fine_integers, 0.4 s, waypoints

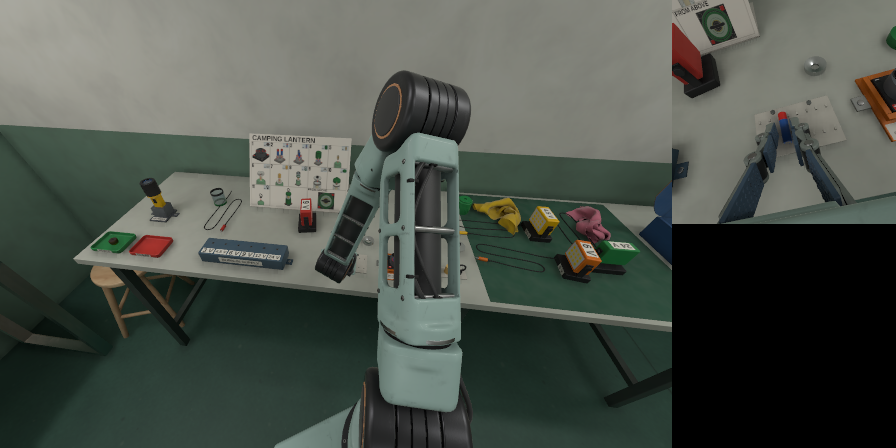R 509 -130 38, 59 -34 -73, -50 -86 0, 21. Base. Camera -2 103 691, 69 -28 -66, -38 -92 0
50853,-13004,3755,26631,-7197,10515,2085,0,0,0

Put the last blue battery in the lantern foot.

50821,-13024,2782,26686,-7093,10530,0,5,-4,0
